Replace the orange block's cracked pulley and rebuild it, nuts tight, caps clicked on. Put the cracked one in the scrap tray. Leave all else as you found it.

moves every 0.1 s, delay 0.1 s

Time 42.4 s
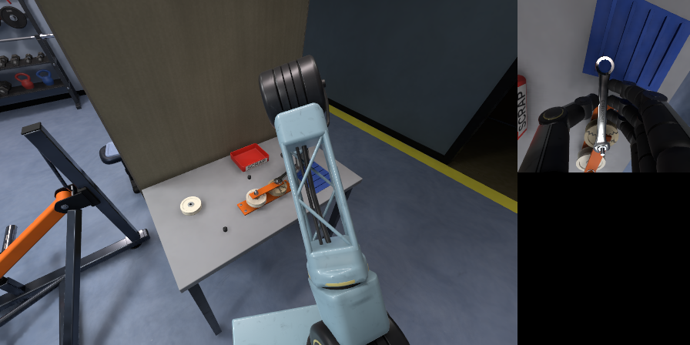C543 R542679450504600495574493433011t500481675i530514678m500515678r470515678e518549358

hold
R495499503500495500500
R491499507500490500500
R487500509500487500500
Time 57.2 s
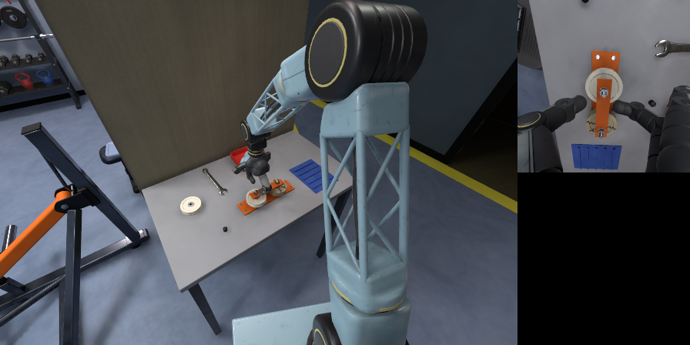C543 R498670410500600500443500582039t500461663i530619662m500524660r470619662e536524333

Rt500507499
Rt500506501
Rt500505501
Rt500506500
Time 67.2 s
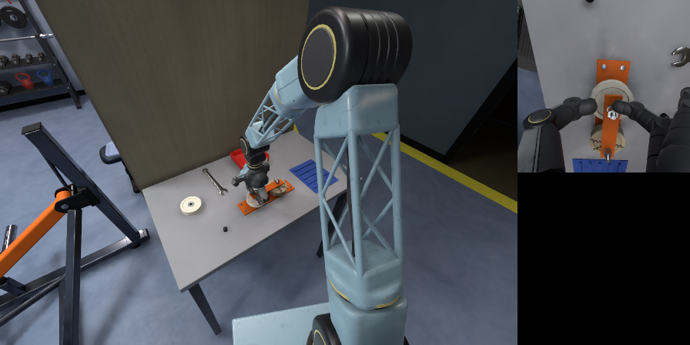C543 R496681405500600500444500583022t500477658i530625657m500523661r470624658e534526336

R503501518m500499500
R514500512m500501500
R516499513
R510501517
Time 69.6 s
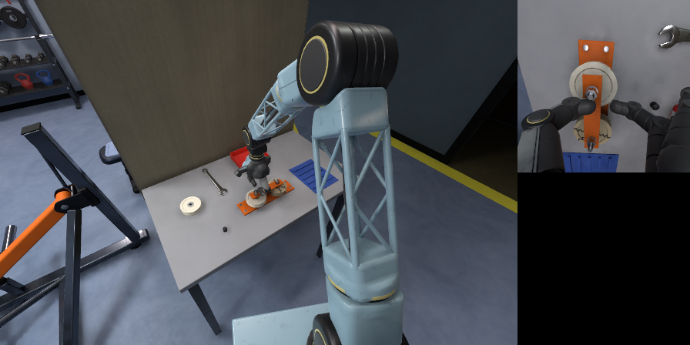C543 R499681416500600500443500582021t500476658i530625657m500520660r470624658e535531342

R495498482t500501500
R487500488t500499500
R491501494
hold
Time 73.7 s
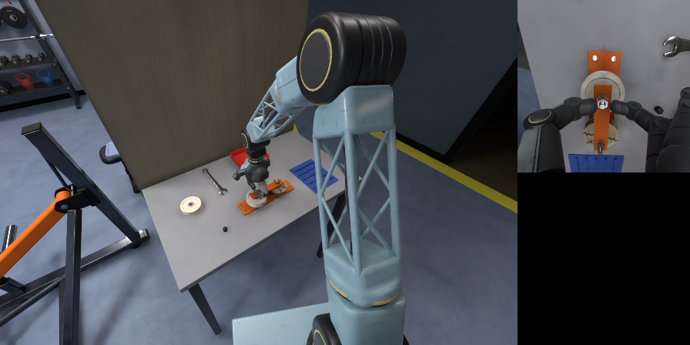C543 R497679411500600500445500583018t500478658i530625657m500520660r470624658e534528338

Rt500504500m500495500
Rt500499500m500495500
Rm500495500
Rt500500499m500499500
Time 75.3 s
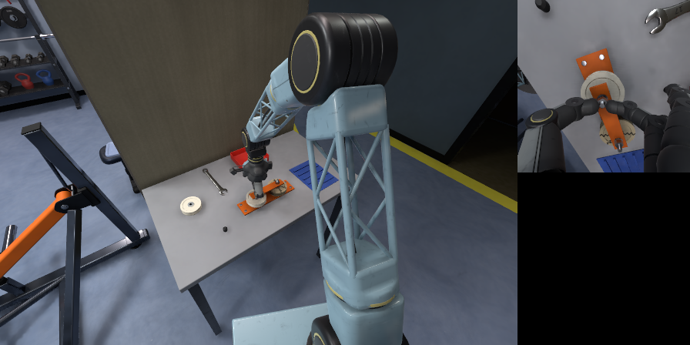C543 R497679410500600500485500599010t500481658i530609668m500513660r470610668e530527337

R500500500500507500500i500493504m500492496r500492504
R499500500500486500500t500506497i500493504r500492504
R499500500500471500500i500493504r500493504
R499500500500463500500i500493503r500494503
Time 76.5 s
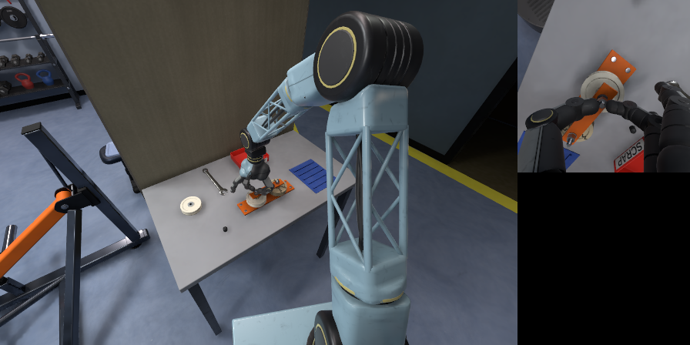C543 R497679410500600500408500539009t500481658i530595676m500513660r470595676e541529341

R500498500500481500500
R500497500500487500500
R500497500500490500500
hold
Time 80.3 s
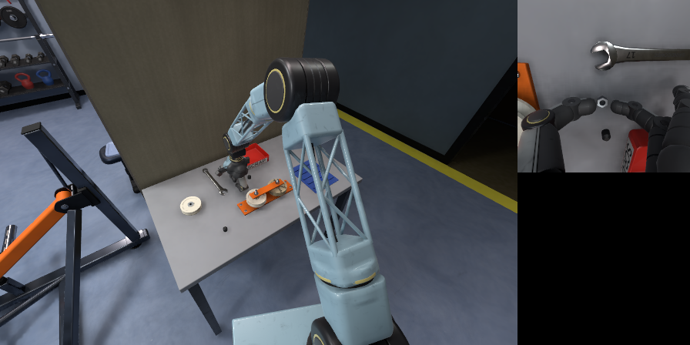C543 R473695436493599510444488582022t500476658i530619661m500521660r470619661e522547357

Rr500503497
Rr500501499
Ri500505496
R500498500t500502500i500505496m500498500
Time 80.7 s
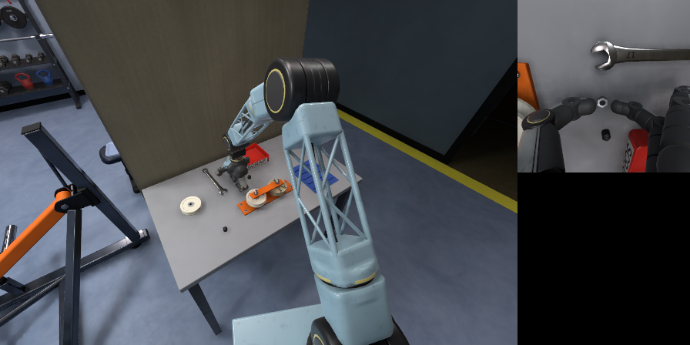C543 R473695436493599510444488582022t500476658i530619662m500521660r470622660e522547357

R500488500t500502499m500498499
R502476498t500503499i500499500m500495498r500500499
R510463490499500500500t500500499i500501499m500499500r500503497
R519458479497500499500t500501499i500499500m500498499r500502498
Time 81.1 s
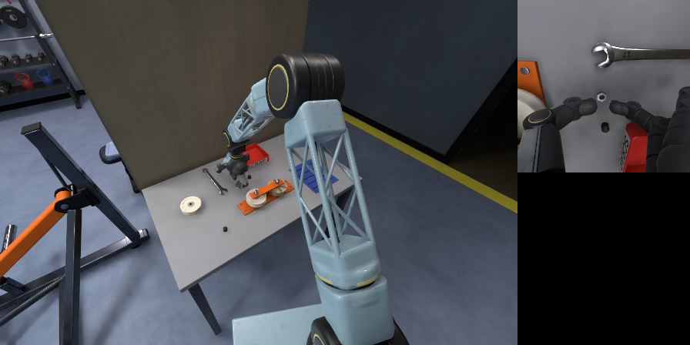C543 R474689435493599510444488582017t500478657i530622659m500518659r470621661e523544355

R529461468496500498500t500500501i500502498m500501501r500505495
R536470460495500497500t500501500m500499500r500504496
R540476457494500496500t500503499i500497503m500496498r500502498
R538478459494501496500t500501501i500501499m500501501r500505496
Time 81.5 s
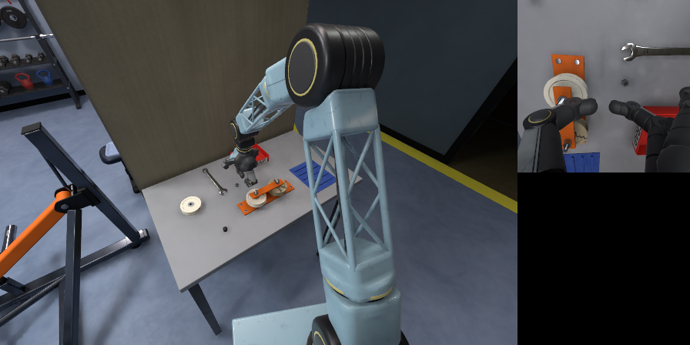C543 R486674422496600505443493582017t500478657i530624657m500518659r470620661e530532343

R529487468495501497500
R519497479t500499501r500505496
R509503490r500504496
Rr500502498
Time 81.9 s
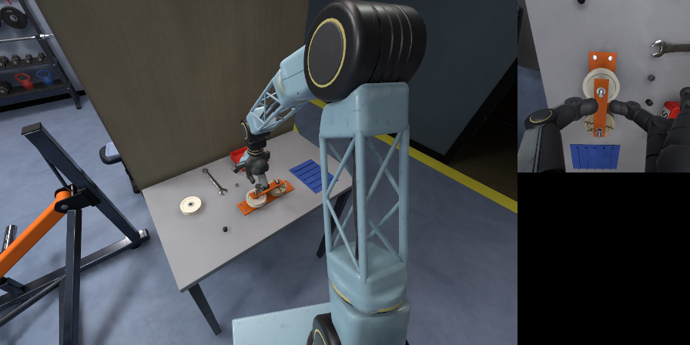C543 R497670410499600501444499583017t500479658i530624657m500519660r470623659e535524333

R500500499499500499500
hold
hold
hold
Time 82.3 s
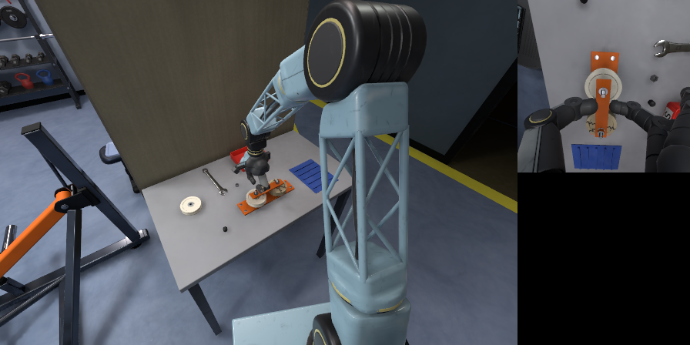C543 R497670410500600500444500583017t500479658i530624657m500519660r470625657e535524333

hold
R501508500
R501516500
R500520500
R500520500
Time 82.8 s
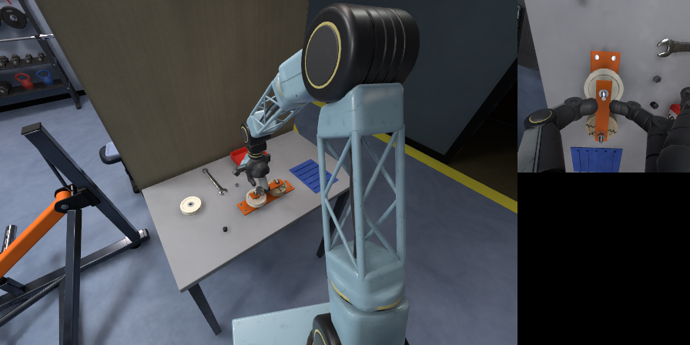C543 R498674410500600500444500583017t500479658i530624657m500519660r470625657e535525334

R500519499
R501517500
R501511499
hold
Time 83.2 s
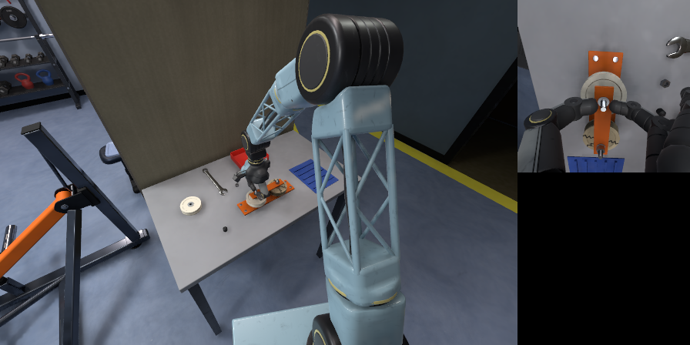C543 R498682410500600500444500583017t500479658i530624657m500519660r470625657e534528339

R500500500
hold
Rt500502500m500499500
Rt500505500m500495500
hold
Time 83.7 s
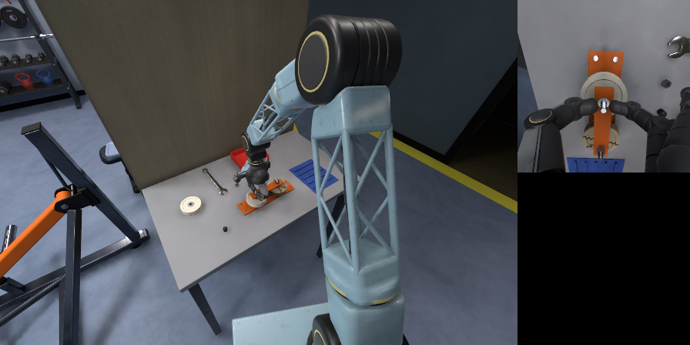C543 R498682410500600500444500583017t500479658i530624657m500519660r470625657e533529339

Rt500504500m500495500
Rt500500499i500500501m500498499
Rt500502498i500497503m500495497r500495504
Ri500493506r500493506
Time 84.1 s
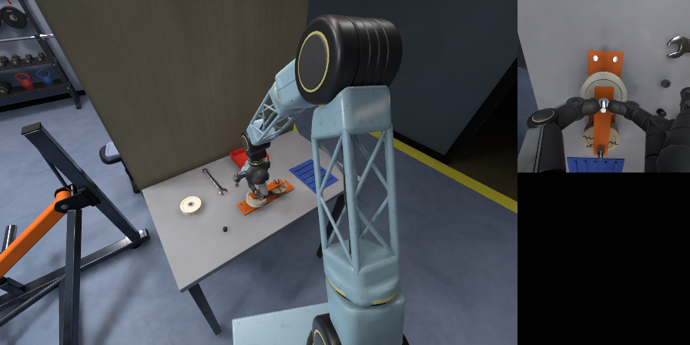C543 R498682410500600500444500583012t500481659i530625656m500517661r470625657e533529339

Rt500503498i500493506m500495497r500493506
Ri500492506m500495498r500492506
Ri500492506r500492506
Ri500492506r500492506
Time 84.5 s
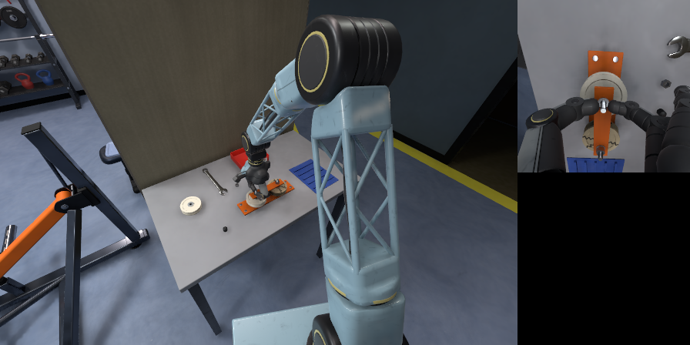C543 R498682410500600500444500583012t500481658i530618663m500516660r470617663e533529339

R500499500i500492505r500492505
R500494500i500492505r500493505
R500488500i500493505
R500484500i500492504r500495503
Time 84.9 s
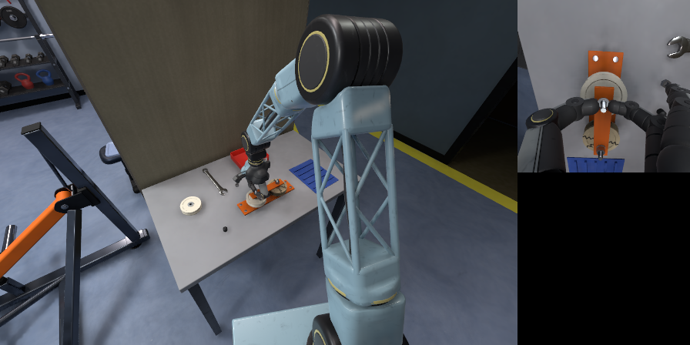C543 R498681410500600500444500583012t500481658i530608669m500516660r470607670e534528339

R500483500i500495503r500499500
R499482498i500498501
R496482495i500499500r500499500
R485493482502500501500r500497501
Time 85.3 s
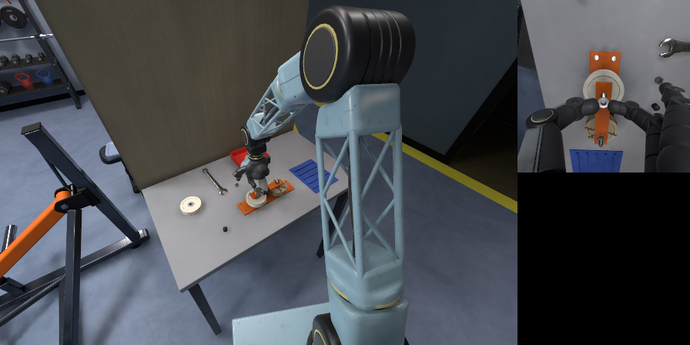C543 R497674410500600500444500583012t500481658i530601673m500516660r470604672e535525335

R474509468504500503500r500496502
R466520459505499503500
R465525457505499503500
R464527457504500503500
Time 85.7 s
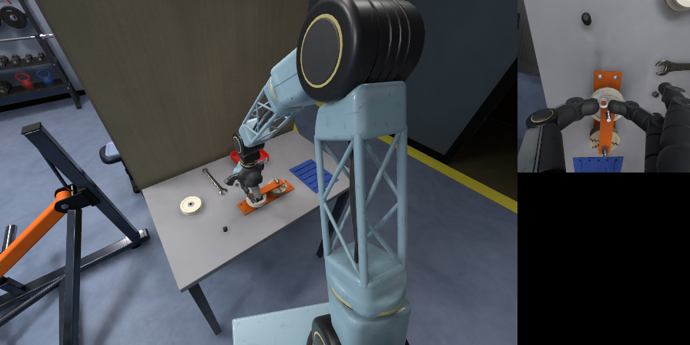C543 R488676399497600505444495583012t500481658i530600674m500516660r470601673e531522329

R467528459504500503500
R476528470503500503500
R487529483502500502500
R496525495
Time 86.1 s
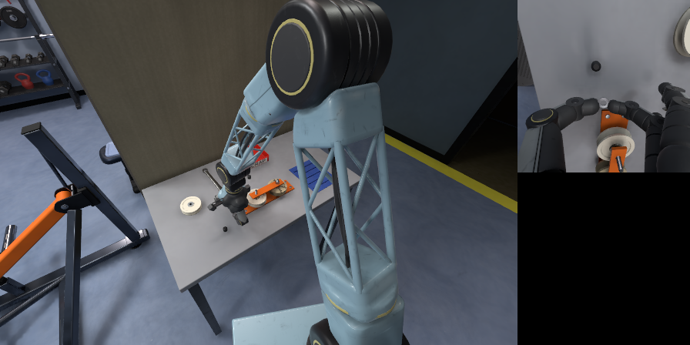C543 R476686384494599510444488582012t500481658i530600673m500516660r470601674e521523326

R499519499
R500509500
R501503500
hold
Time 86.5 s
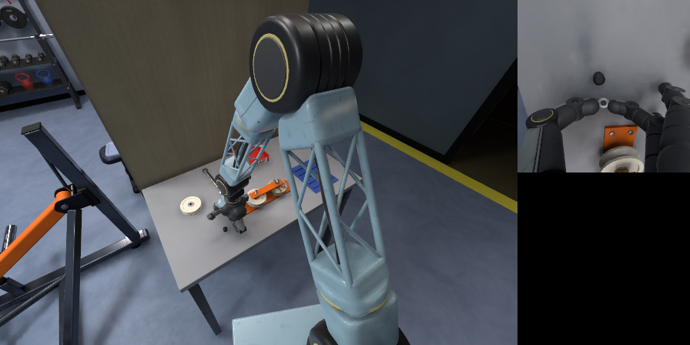C543 R474696382493599511444487582012t500481658i530600673m500516660r470600674e516527330

hold
Rt500502499m500496498
Rt500501500m500499500
Rt500499500m500501500
hold
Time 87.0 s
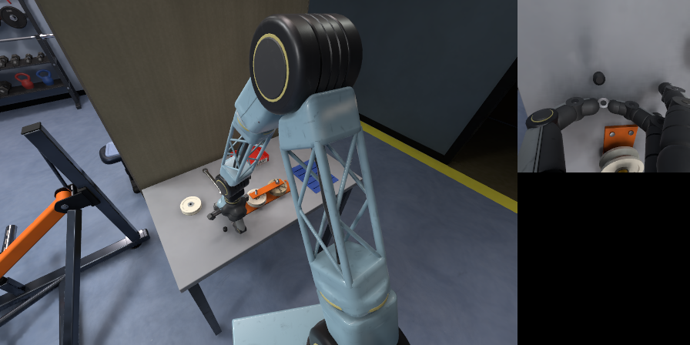C543 R474696382492599511444487582012t500481658i530600673m500517660r470600674e517527331

Rt500498500m500502500
Rt500496500i500509495m500504500r500509495
Rt500497500i500515491r500515490
Ri500516490r500516490
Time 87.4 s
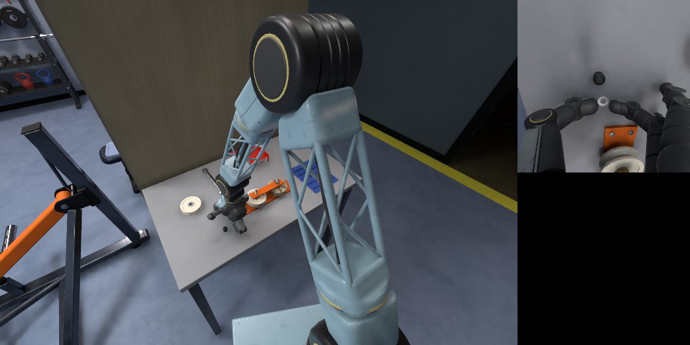C543 R474696382492599511444487582017t500478658i530604671m500519660r470604672e517527331

Ri500514491r500514490
Ri500511492r500510492
Ri500508494r500507494
hold
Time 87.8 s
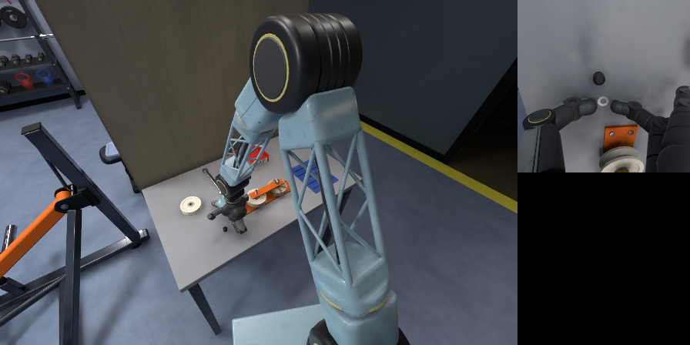C543 R474696382492599511444487582020t500477658i530622660m500521660r470621660e517527331

hold
R500489500i500501498
R500475500
R501459501i500503497
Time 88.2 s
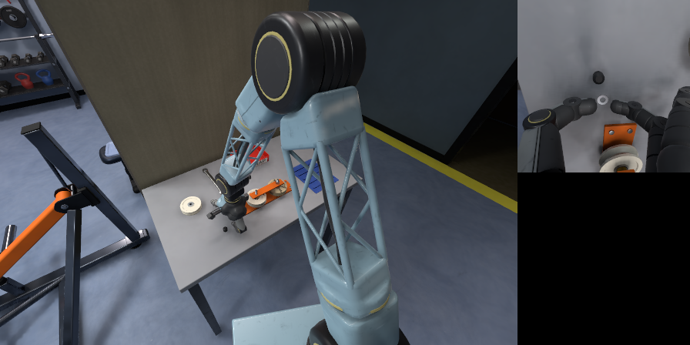C543 R474693382492599511444487582020t500477658i530622659m500521660r470624657e517526329

R505452504
R515455515499500499500i500505496
R527464525497500499500i500505496
R537480535496500498500i500503497
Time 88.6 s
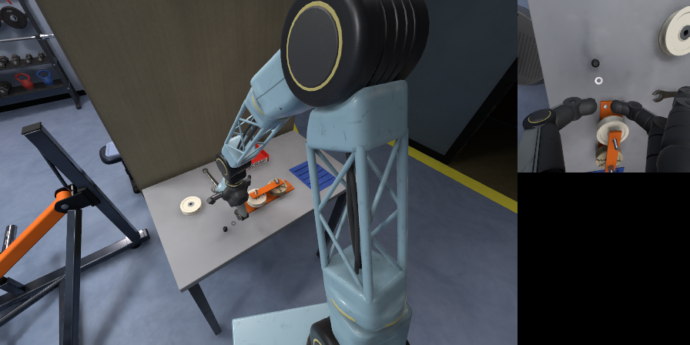C543 R478675386493599511444487582020t500477658i530623658m500521660r470624657e526518319

R541492539497500498500
R543499540497500498500
R543500540497500498500i500503497
R544499539497500498500
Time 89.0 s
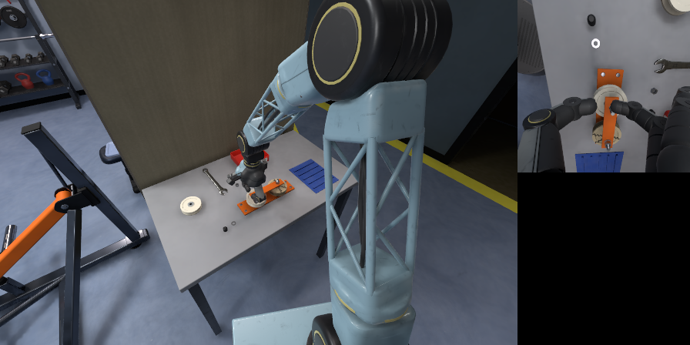C543 R495671401495600506444493582020t500477658i530622659m500521660r470624657e535519324

R543499539498500498500
R542499539498500498500
R541499539498500498500
R535500533498500498500
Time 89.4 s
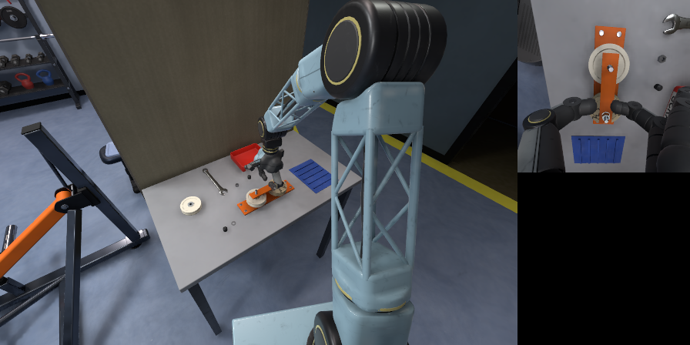C543 R512671417498600502443497582020t500477658i530623659m500521660r470624657e541524333

R527500525498500498500
R515499513
R505500505
hold
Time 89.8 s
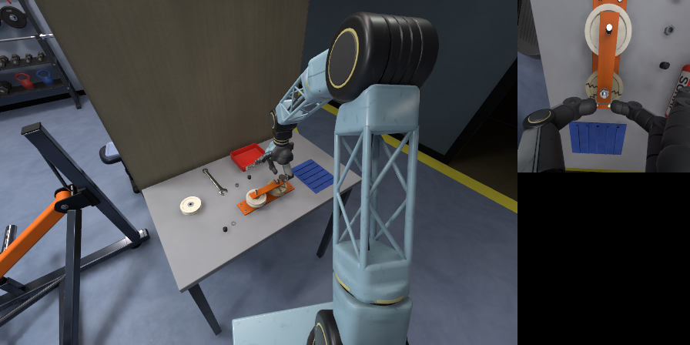C543 R522670426500600499443501582020t500477658i530623659m500521660r470624657e545528340

hold
hold
hold
hold
R501507500
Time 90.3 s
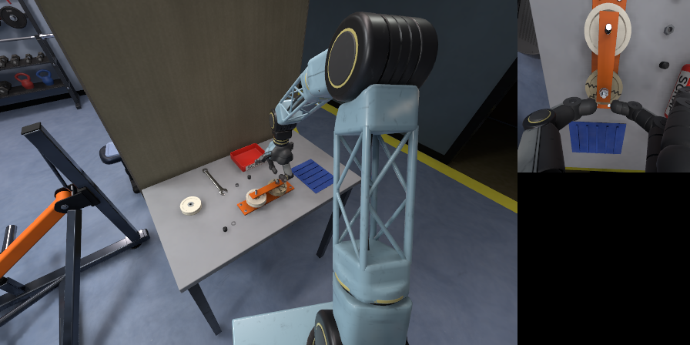C543 R521670426500600500443500582020t500477658i530623659m500521660r470624657e545528340

R501514500
R500518500
R500517500e503507510
R500516500
